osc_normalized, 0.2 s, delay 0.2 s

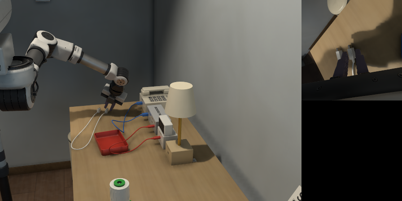R 578 497 783, -24 48 -84, 84 -33 -43, 18. Base. Camera 430 -1141 1494, 20 90 -38, 98 -21 0

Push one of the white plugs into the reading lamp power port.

[0.000, 0.000, -0.030, 0.000, 0.000, 0.000, 0.67, 0.000, 0.000, 0.000]
